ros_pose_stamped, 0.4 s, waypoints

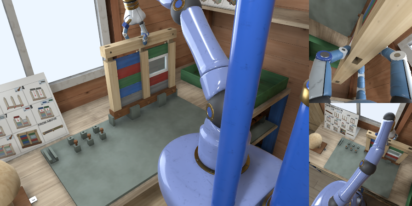R 653 -146 1156, 6 -23 -97, 100 2 5, 52, tips 0 -32 148, 30 19 147, -30 19 146. Base. Camera -272 500 1519, 67 -52 -53, -63 -78 -3
pose: {position: {x: 0.6527, y: -0.1461, z: 1.1560}, orientation: {x: 0.697, y: 0.707, z: -0.062, w: 0.102}}
gripper: {position: 0.0522}
thumb: {thumb_x: 0.0000, thumb_y: -0.0315, thumb_z: 0.1475}
index: {index_x: 0.0299, index_y: 0.0192, index_z: 0.1469}
middle: {middle_x: -0.0295, middle_y: 0.0193, middle_z: 0.1464}
base: {forward: 0.0000, left: 0.0000, turn_left: 0.000}

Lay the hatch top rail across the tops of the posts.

pose: {position: {x: 0.6524, y: -0.1463, z: 1.1347}, orientation: {x: 0.697, y: 0.707, z: -0.062, w: 0.102}}
gripper: {position: 0.0376}
thumb: {thumb_x: 0.0000, thumb_y: -0.0079, thumb_z: 0.1382}
index: {index_x: 0.0231, index_y: 0.0028, index_z: 0.1424}
middle: {middle_x: -0.0228, middle_y: 0.0030, middle_z: 0.1420}
base: {forward: 0.0001, left: 0.0000, turn_left: 0.000}
